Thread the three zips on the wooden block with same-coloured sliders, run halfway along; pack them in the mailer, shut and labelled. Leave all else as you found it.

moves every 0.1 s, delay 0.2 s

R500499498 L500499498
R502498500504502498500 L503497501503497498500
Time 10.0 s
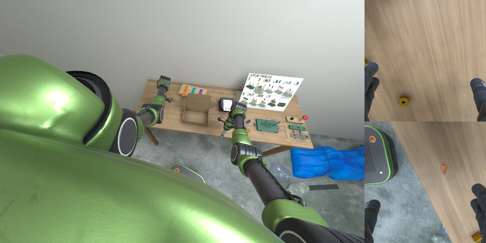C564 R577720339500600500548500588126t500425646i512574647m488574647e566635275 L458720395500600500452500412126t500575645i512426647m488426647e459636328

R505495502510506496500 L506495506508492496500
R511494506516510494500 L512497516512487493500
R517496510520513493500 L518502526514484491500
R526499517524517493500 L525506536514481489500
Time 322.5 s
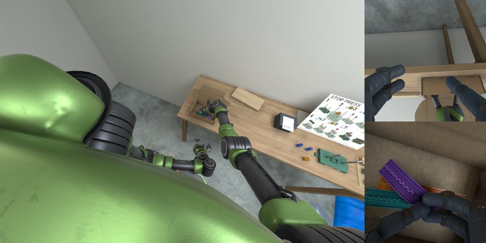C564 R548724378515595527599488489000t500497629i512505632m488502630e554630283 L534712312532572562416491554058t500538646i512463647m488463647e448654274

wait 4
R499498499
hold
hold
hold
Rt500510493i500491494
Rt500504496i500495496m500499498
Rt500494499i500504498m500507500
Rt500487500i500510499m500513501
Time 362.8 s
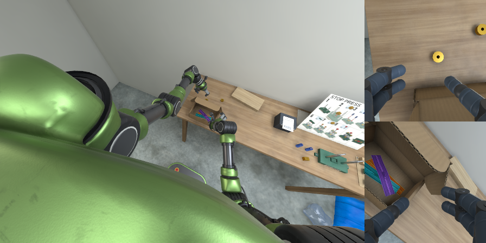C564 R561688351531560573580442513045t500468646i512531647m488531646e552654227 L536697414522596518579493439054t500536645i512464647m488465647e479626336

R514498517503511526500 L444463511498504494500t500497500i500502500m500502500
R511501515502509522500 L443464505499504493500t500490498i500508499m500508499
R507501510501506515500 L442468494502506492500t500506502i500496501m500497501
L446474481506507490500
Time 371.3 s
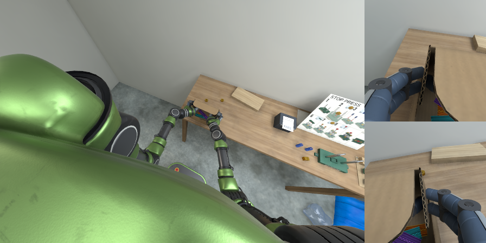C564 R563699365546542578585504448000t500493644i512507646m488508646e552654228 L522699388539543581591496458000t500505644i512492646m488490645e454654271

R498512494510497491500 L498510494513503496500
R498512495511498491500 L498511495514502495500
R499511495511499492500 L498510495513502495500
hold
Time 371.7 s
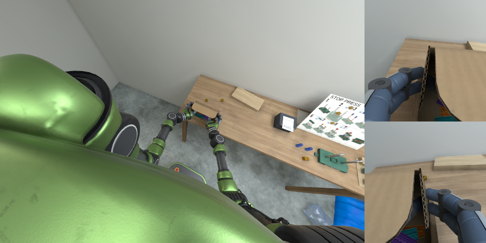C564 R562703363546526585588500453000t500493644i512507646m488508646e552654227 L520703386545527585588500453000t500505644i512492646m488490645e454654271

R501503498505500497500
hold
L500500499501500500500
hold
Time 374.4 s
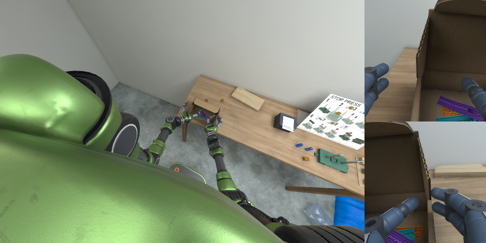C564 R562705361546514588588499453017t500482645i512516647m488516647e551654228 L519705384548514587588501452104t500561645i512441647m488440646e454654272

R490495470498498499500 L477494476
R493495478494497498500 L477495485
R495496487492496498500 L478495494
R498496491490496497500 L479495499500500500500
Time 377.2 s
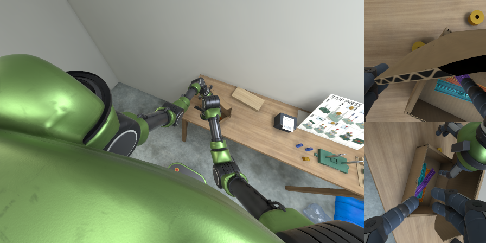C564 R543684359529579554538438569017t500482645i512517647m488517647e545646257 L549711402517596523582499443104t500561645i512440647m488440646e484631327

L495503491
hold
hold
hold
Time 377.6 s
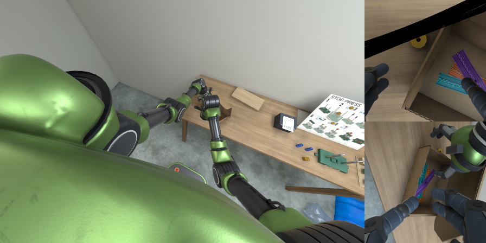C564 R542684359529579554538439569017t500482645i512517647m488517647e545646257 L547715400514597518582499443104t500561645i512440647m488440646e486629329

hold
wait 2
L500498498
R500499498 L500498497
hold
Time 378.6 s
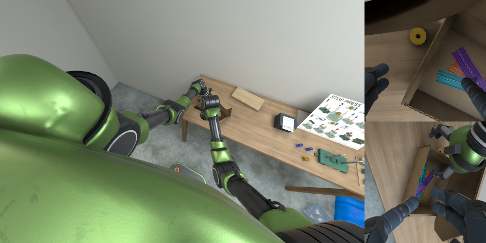C564 R543684359529579554538439569017t500482645i512517647m488517647e546646257 L547715399514597518582499443104t500561645i512440647m488440646e485630328

R499495491512514515500t500486500i500514500m500514500 L480491495t500487500i500512500m500513500
R500494491514516518500 L476485495t500487500i500512500m500513500
R502495490515518523500 L473479497t500487500i500512500m500513500
R504495490517520526500 L470474501t500487500i500512500m500513500
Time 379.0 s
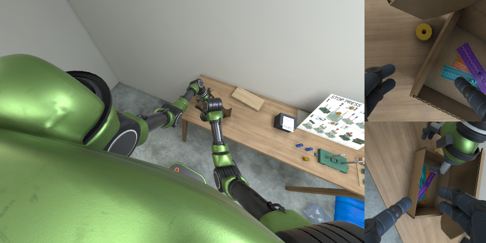C564 R542683358526577558552438559041t500470645i512528647m488528647e547648253 L543713398514597518582499443082t500550645i512451647m488451646e482634325

R506496489518522529500 L468472507t500488500i500512500m500512500
R506495490518521530500 L466472511501501500500t500497500i500502500m500502500
R506496491516519529500 L462474504506503498500t500486498i500511499m500511499
R505496492514517527500 L457475493512505495500t500499500i500501500m500501500
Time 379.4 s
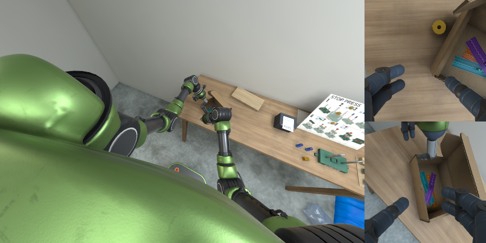C564 R543681355519572567580449532046t500468645i512531647m488531647e550652241 L533705399514597518582499443054t500536645i512464647m488465646e476639320

R505498493511514524500 L454477480516506493500t500486497i500511498m500511498
R503498494510512520500 L453477475520507492500t500503501i500501501m500500501
R502499496506508513500 L452478473522509490500
R501499498504504507500 L452478474524510489500i500498501m500497501
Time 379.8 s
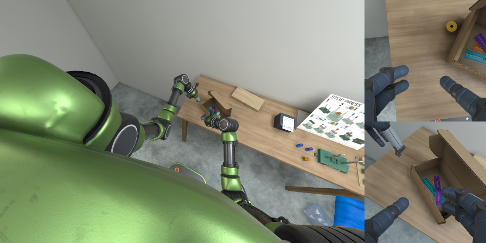C564 R545680353511566575596474508046t500468645i512531647m488531647e551654228 L519697397521593530579502439039t500527644i512470646m488471646e467645311

L452477477524510489500
L453477479523509490500
L455477481521508491500
L459479482519507492500
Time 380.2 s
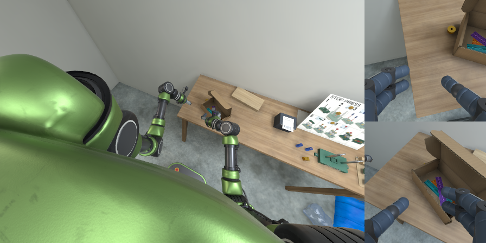C564 R545680353509563577598482502046t500468645i512531647m488531647e552654225 L503689390536579550573510432045t500532645i512469647m488469647e458653292

L472485487513505494500
L485492493
hold
hold
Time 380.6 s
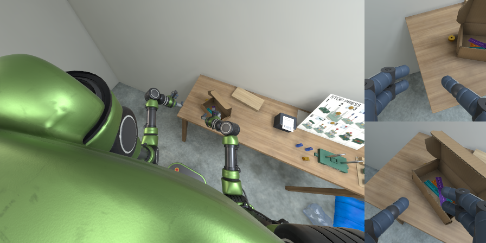C564 R545680353509563577598482502046t500468645i512531647m488531647e552654225 L491683385547564561569517429046t500532645i512469647m488469646e455654279

hold
hold
L500499498 B500502497
B499509488
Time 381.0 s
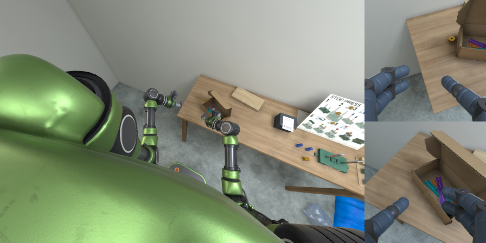C564 R545680353509563577598482502046t500468645i512531647m488531647e552654225 L490683385547563561568518429046t500532645i512469647m488469646e454654278

B499519474
B499529460
B500538448
B500545438
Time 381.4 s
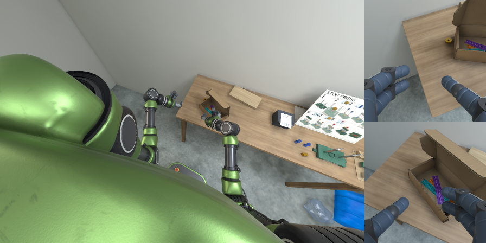C564 R544680354509563577598483502046t500468645i512531647m488531647e551654226 L489682386547563562568518429046t500532645i512469647m488469646e453654277

B500550431
B500553426
B500555424
B501554424
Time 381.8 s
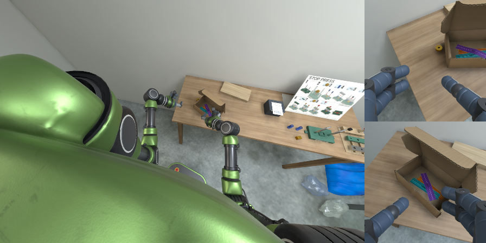C564 R545680353509563577598482502046t500468645i512531647m488531647e555654226 L490683385547563562568518429046t500532645i512469647m488469646e456654276

B501552427
B500548433
B499542441
B499534452
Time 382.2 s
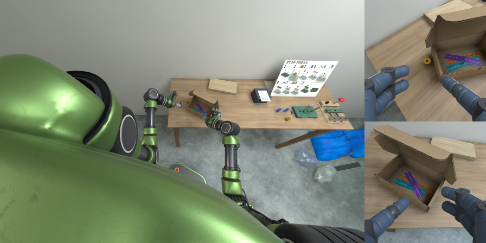C564 R545680353509563577598482502046t500468645i512531647m488531647e555654226 L490683385547563561568518429046t500532645i512469647m488469646e456654276

B500525464
B500515478
hold
hold
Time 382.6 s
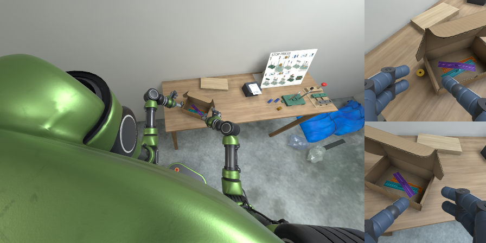C564 R546680353509563577598482502046t500468645i512531647m488531647e554654225 L491683385547563561568517429046t500532645i512469647m488469646e456654276

hold
hold
hold
hold
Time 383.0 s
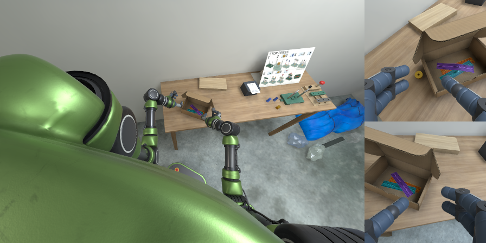C564 R545680353509563577598483502046t500468645i512531647m488531647e551654225 L490682385547563562568518429046t500532645i512469647m488469646e454654277

hold
hold
hold
R501500499 L501499499
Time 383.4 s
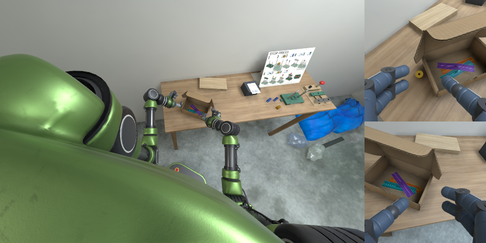C564 R545680353509563577598482502046t500468645i512531647m488531647e552654225 L490683385547563561568518429046t500532645i512469647m488469646e455654277

R503501504 L502501505
R507504512 L505504512
R513508523 L508508521
R518512532 L510510526
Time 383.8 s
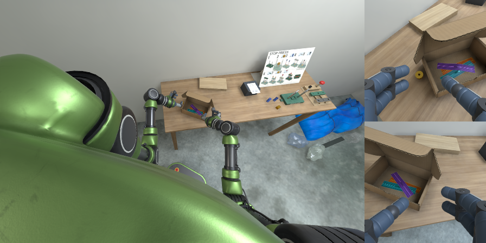C564 R545680354509563577598482502046t500468645i512531647m488531647e552654226 L490683386547563562568518429046t500532645i512469647m488469646e454654278

R520513537 L510511525
R519513535 L509509519
R515511528 L506505511
R510509519
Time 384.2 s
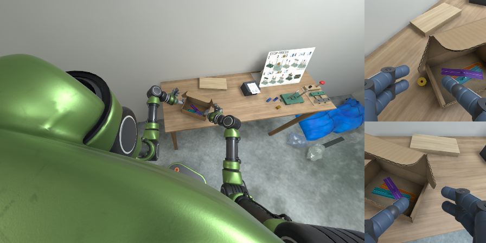C564 R551684365509563577598482503046t500468645i512531647m488531647e553653235 L494686394547563561568518429046t500532645i512469647m488469646e455654285

R505505510
R502502504
hold
hold
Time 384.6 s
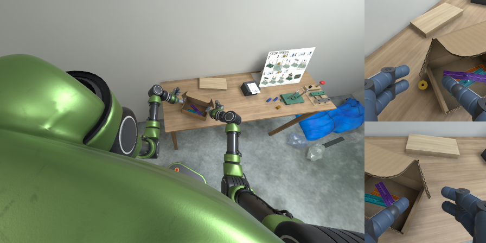C564 R554688371509563577598482502046t500468645i512531647m488531647e554652242 L495687396547563561568518429046t500532645i512469647m488469646e455653288

hold
R501505507498502501500 L506504506499500501500
R501510514497503502500 L511509512497500501500
R502515520 L515514517
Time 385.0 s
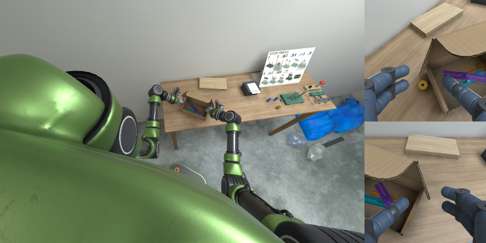C564 R554688372509563577598482502046t500468645i512531647m488531647e555651243 L495688396547563561568518429046t500532645i512469647m488469646e455653288

R503517522 L515517518
R503517519 L514517516
R502514516 L512515513
R501508509 L507509507
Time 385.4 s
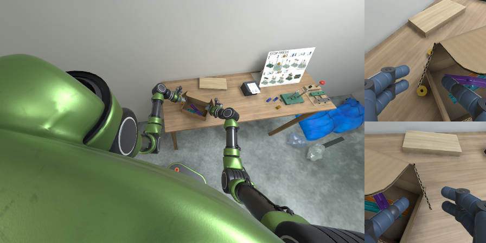C564 R555693378510565575599484500046t500468645i512531647m488531647e555649250 L499693402547565560568516429046t500532645i512469647m488469646e456652294

L503504503
hold
L501499499
hold
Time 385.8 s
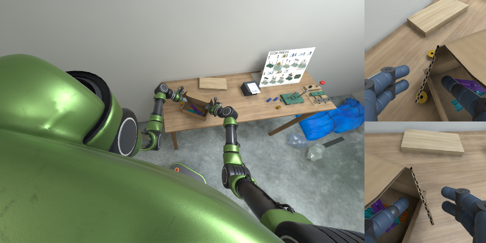C564 R556696382510565575599484500046t500468645i512531647m488531647e556648254 L501696405547565560568516429046t500532645i512469647m488469646e456651298

hold
Rt500505500i500495500m500495500 Lt500495500i500505500m500505500
hold
Rt500505500i500495500m500495500 Lt500495500i500505500
Rt500505500i500495500m500495500 Lt500495500i500505500m500505500
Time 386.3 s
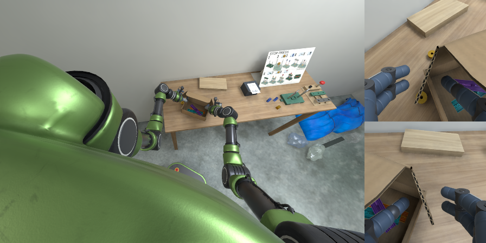C564 R556696382510565575599484500045t500468645i512530647m488531647e556648254 L502696405547565560568516429045t500531645i512470647m488470646e456651298

Rt500505500i500495500m500495500 Lt500495500i500505500m500505500
Rt500505500i500495500m500495500 Lt500495500i500505500m500505500
Rt500505500i500495500m500495500 Lt500495500i500505500m500505500
Rt500505500i500495500m500495500 Lt500495500i500505500m500505500
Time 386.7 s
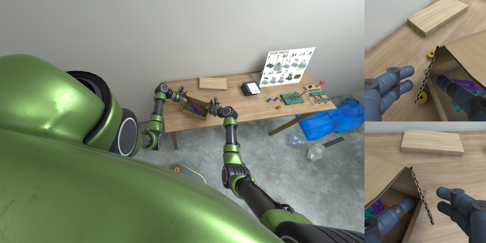C564 R556696382510565575599484500031t500476645i512523647m488523647e556648254 L502696405547565560568516429030t500524645i512477647m488477646e457651298

Rt500505500i500495500m500495500 Lt500495500i500505500m500505500
Rt500505500i500495500m500495500 Lt500495500i500505500m500505500
Rt500505500i500495500m500495500 Lt500495500i500505500m500505500
Rt500505500i500495500m500495500 Lt500495500i500505500m500505500
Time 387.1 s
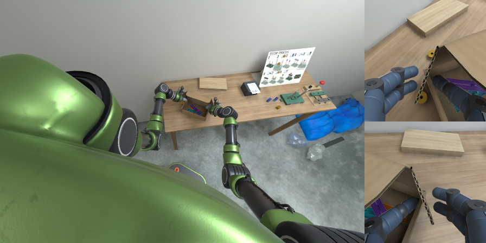C564 R556696382510565575599484500020t500481645i512518647m488518647e556648254 L502696405547565560568516429019t500518645i512482647m488482646e457651298

Rt500505500i500495500m500495500 Lt500495500i500505500m500505500
Rt500505500i500495500m500495500 Lt500495500i500505500m500505500
Rt500505500i500495500m500495500 Lt500495500i500506500m500505500
Rt500505500i500495500m500494500 Lt500495500i500506500m500501500
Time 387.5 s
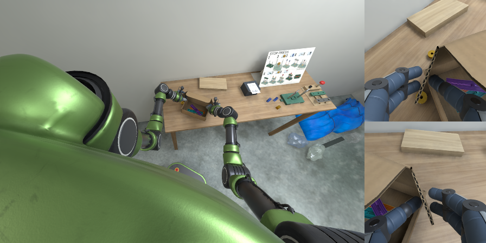C564 R556696382510565575599484500008t500487645i512512647m488513647e556648254 L502696405547565560568516429008t500513645i512488647m488487647e457651298

Rt500505500i500495500m500499500 Lt500497500i500506500m500499500
Rt500501499i500499499m500498499 Lt500496498i500503498m500505498
Rt500509495i500494497m500491496 Lt500488493i500508495m500513494
R501500499500501500500t500517491i500489494m500484493 Lt500480488i500514492m500519491
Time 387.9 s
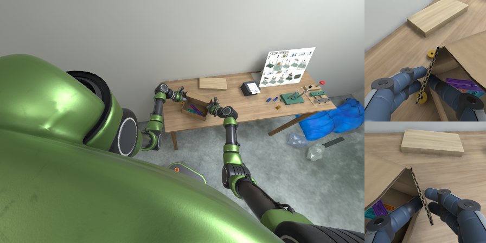C564 R556696382510565575599484500001t500491646i512507647m488511648e556648255 L502696405547565560568516429002t500509646i512494647m488488647e457651298

Rt500522487i500485492m500480490 Lt500479488i500515492m500519491
Rt500521488 Lt500480489i500514493
Li500513493
R500499498
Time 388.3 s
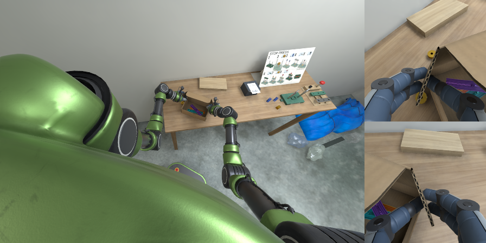C564 R555696382511565575599484500000t500492644i512505645m488509647e556648254 L502696405547565560568516429000t500507644i512495645m488490646e457651298

R500499498500501501500 L500499499500499499500
R500499498500502501500t500520489 L500499498499498499500
R500499498 L500499498499497499500
R499499498501503501500 L500499497499497499500
R498499498501504502500 L501499497500497499500
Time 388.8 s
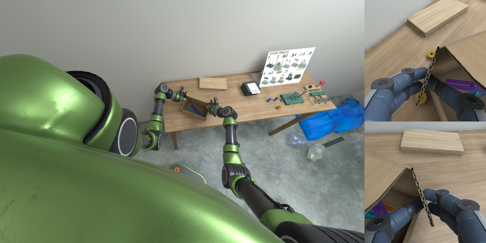C564 R555696382511565575599484499000t500492644i512505645m488509647e556648254 L502696405547565560569516429000t500507644i512495645m488490646e457651298

R498500498501505502500 L501499496500496498500
R497500498501505503500 L502499496499494498500
R497500499501506503500 L503500495499493497500
R495500499501508504500 L504500495498492497500
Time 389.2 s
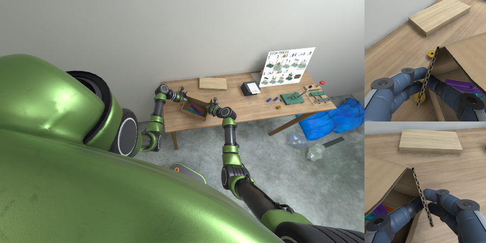C564 R555696382513565575599486495000t500492644i512505645m488509646e555648253 L502696404545565561571514431000t500507644i512495645m488490646e457651296

R494500499502509504500 L504500494498491496500
R493500499502510504500 L505499494498490496500
R493499499502510504500 L505499494498490495500
R493499500502512505500 L506499495498488495500
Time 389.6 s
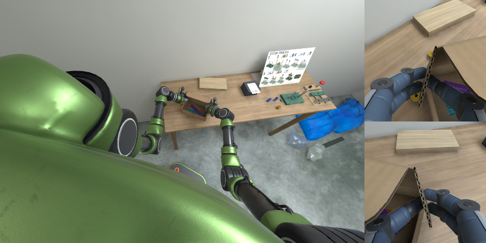C564 R553696382517565574599490487000t500493644i512505645m488508646e554649252 L503696403542565563578511438000t500507644i512494645m488491646e457652293

R493500501503516506500i500484492m500483492 L507500495498484494500
R493500501503519506500 L507500495498481493500
R492500501504520506500 L507500494499480493500
R492501499506518505500 L506501493501483492500
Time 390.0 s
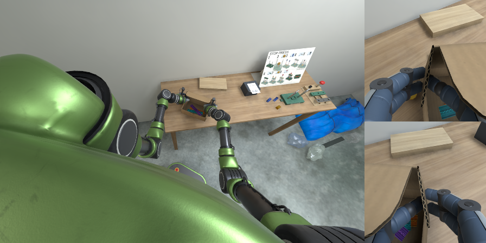C564 R552697382524564573596496473000t500493644i512506645m488508646e552649251 L504696402536565567586505450000t500507644i512493646m488492645e457653288

R493503497508513503500 L504503492503487493500
R494506494509506500500 L501505491506493494500i500516492
R495508492510500497500 L498507491509499495500
R496510490510496494500 L496510490512504497500
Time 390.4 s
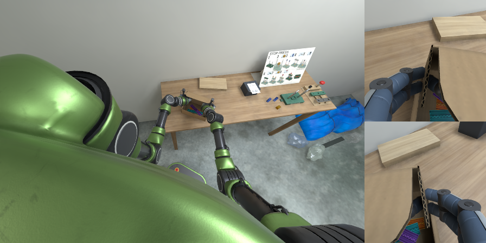C564 R550697382534563570589502455000t500493644i512506645m488508646e550650249 L506697401527563573594498467000t500507644i512493646m488492645e456654281

R497512489511494492500 L495512490514506498500
R497513489512493491500 L496513491515507498500
R498514490512494491500 L496513492515506498500
R499513491511496491500 L497512493514505498500
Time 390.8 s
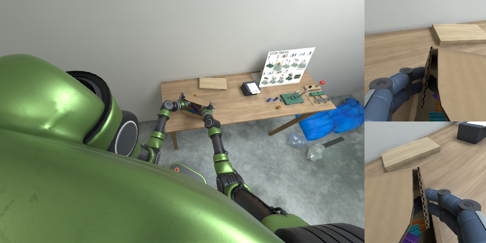C564 R549700380537551578589504455000t500493644i512507645m488508646e550651245 L505700399530552580594496467000t500507644i512493645m488492645e455654276

R499509494508497494500 L498509495510504498500
R500506496
R500503498501499499500 L501502498502501500500
hold
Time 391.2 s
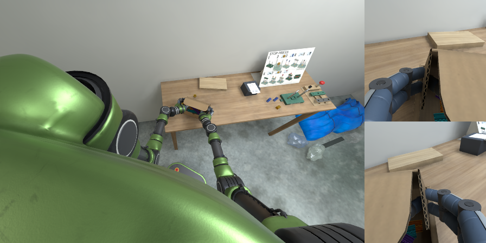C564 R548703378537538585592501460000t500493644i512506645m488508646e550652243 L504703397535539585593499462000t500507644i512493645m488492645e455654275

hold
hold
Rt500511495i500490496m500491496
Rt500501500i500499500m500499500
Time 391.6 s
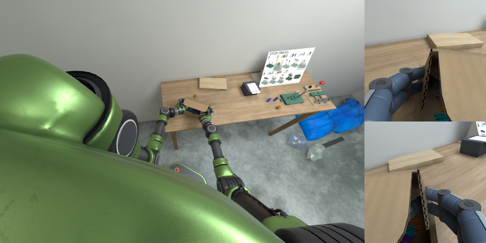C564 R548704378537536586592500460000t500493644i512506645m488508646e550652243 L503704397536536586592500461000t500507644i512493645m488492645e455654275

Rt500499500i500501500m500501500
Rt500497500i500502500m500503500
Rt500497499i500503499m500503499
Rt500494500i500506500m500506500
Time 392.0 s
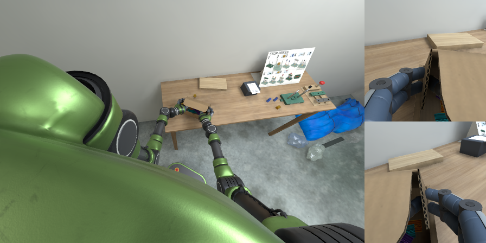C564 R548704377537536586592500460001t500491645i512508646m488509647e550652243 L504704397536536586592500461000t500507644i512493645m488492645e455654275

Rt500494501i500508501
Rt500494501i500506501
hold
Ri500501501m500501500
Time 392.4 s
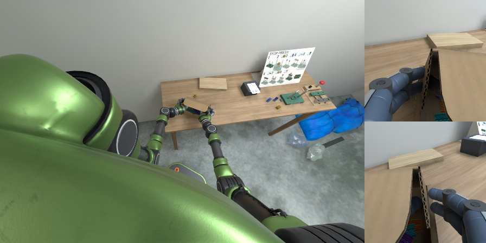C564 R548704377536536586592500461012t500485645i512514646m488515646e550652243 L504704397536536586592500461000t500507644i512493645m488492645e455654275

R500498498m500501500
R499497496
R497496491
R493493484
R492490475
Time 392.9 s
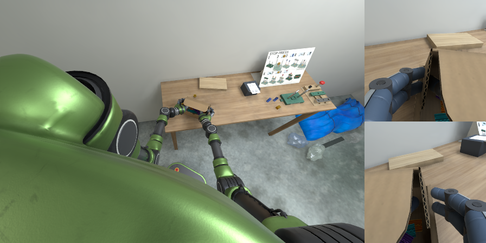C564 R548704377536536586592500461016t500483645i512516647m488516647e550652242 L504704397536536586592500461000t500507644i512493645m488492645e455654275

R492487469
R491489466499499497500
R490494467496497492500
R487501469492494487500
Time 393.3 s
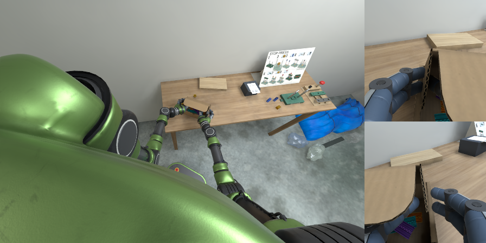C564 R546701371536536586592500461016t500483645i512516647m488516647e550653234 L504704397536536586592500461000t500507644i512493645m488492645e455654275

R483508470488492484500
R480510471485491481500
R476506472482489478500
R475496476480487476500
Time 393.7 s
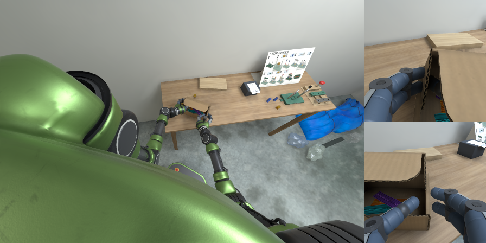C564 R542700361536538585593490465016t500483645i512516647m488516647e551654225 L504704397536536586592500461000t500507644i512493645m488492645e455654275

R477480484477484475500
R482466494476483475500
R487454505475481476500
R492450516474479477500
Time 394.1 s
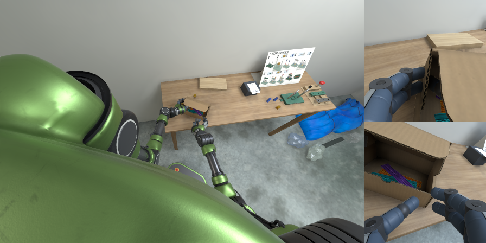C564 R533701352535548581589457487016t500483645i512516647m488516647e551654222 L504704397536536586592500461000t500507644i512493645m488492645e455654275

R495451526474477479500 Li500515493
R498458533474476480500
R501470537475476482500
R503480538476477484500
